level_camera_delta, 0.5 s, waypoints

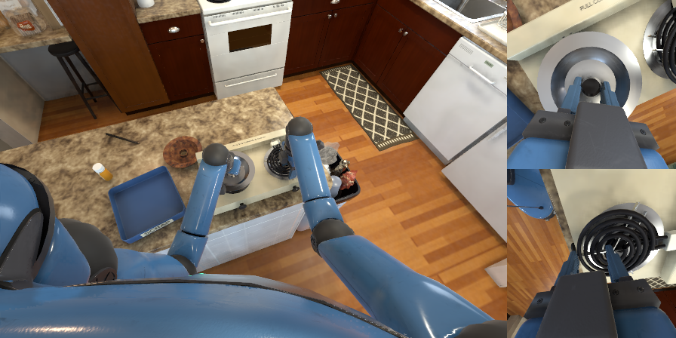R 135 739 452, 0 100 0, -34 0 94, 52. L -82 739 445, 10 93 35, 96 0 -27, 38. Base. Camera 866, 0 85 52, 100 0 0

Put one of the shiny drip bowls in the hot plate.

R500499500500500500490 L501551499500500500462
